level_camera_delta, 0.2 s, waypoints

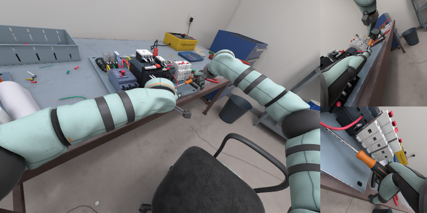R 266 284 526, 26 96 9, -30 0 95, 2, tips -2 16 102, 16 31 58, 5 31 52. L 116 308 355, 25 94 23, -21 28 -94, 25, tips 47 -87 63, 22 -121 81, 3 -129 86. Base. Head -28 15. Camera 314, 16 66 74, 97 -24 0

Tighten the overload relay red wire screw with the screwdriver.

R500500500500500500502t500500500i500501498m501503496 L500500500500500500500t501500500i500500500m500500500 B500500500 E500501
